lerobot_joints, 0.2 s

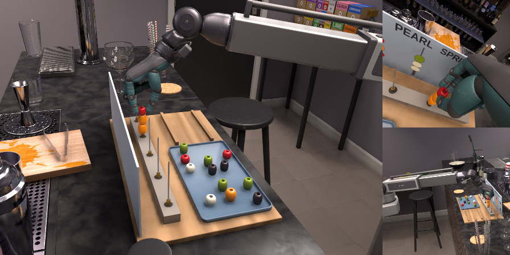R joints 39 97 278 16 -62 -13, 755 -484 112, 7 13 -99, 90 -44 1, 13, tips 15 33 122, 23 63 123, 6 61 123, -8 30 66, -17 31 59. Torso joints 699. Base. Camera 1088 220 471, -50 -73 -47, -84 55 4
{"j1.pos": 39.0, "j2.pos": 96.7, "j3.pos": 277.8, "j4.pos": 16.3, "j5.pos": -62.0, "j6.pos": -13.4, "grip.pos": 14, "thumb_x.pos": 14.7, "thumb_y.pos": 33.4, "thumb_z.pos": 121.9, "index_x.pos": 23.2, "index_y.pos": 62.9, "index_z.pos": 122.6, "middle_x.pos": 5.8, "middle_y.pos": 60.7, "middle_z.pos": 122.8, "ring_x.pos": -7.6, "ring_y.pos": 29.5, "ring_z.pos": 65.6, "little_x.pos": -17.0, "little_y.pos": 30.7, "little_z.pos": 58.9, "t1.pos": 699.0, "forward.pos": 0.0, "left.pos": 0.0, "turn_left.pos": 0.0}

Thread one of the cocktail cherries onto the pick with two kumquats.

{"j1.pos": 39.0, "j2.pos": 96.7, "j3.pos": 277.8, "j4.pos": 16.3, "j5.pos": -62.0, "j6.pos": -13.4, "grip.pos": 0, "thumb_x.pos": 14.7, "thumb_y.pos": 36.9, "thumb_z.pos": 121.4, "index_x.pos": 23.1, "index_y.pos": 60.8, "index_z.pos": 122.5, "middle_x.pos": 5.8, "middle_y.pos": 58.7, "middle_z.pos": 122.3, "ring_x.pos": -8.3, "ring_y.pos": 29.5, "ring_z.pos": 64.5, "little_x.pos": -15.9, "little_y.pos": 30.8, "little_z.pos": 59.4, "t1.pos": 699.1, "forward.pos": -0.1, "left.pos": -0.1, "turn_left.pos": 0.0}
